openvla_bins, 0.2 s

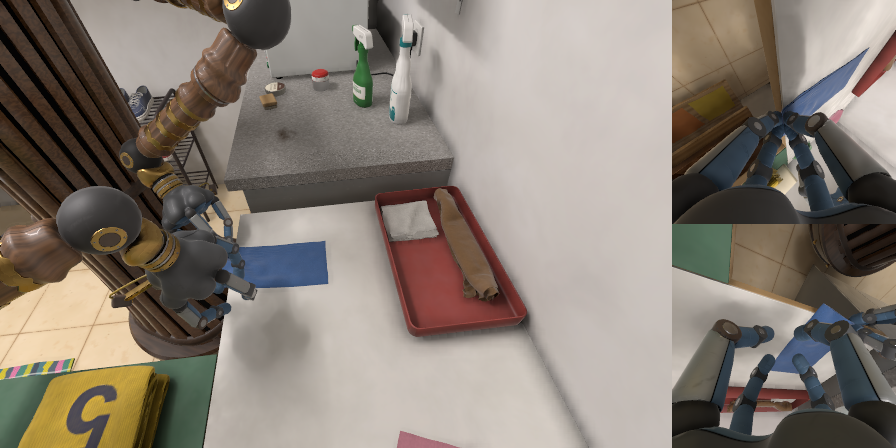R -207 130 610, 26 48 84, 26 -87 41, 45, tips 0 -33 179, 33 0 178, 0 32 178, -34 0 178. L -267 65 748, 61 77 16, 72 -63 27, 1, tips 0 11 181, 11 -2 183, 0 -10 183, -10 2 181. Base. Camera 1419, -5 -68 -74

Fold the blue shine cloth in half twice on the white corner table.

118 131 127 138 142 132 63 128 128 128 128 128 128 128 128 128 128 128 128 128 128 128 128 128 128 0 128 128 128 128 128 128 128 128 128 128 128 128 128 128 128
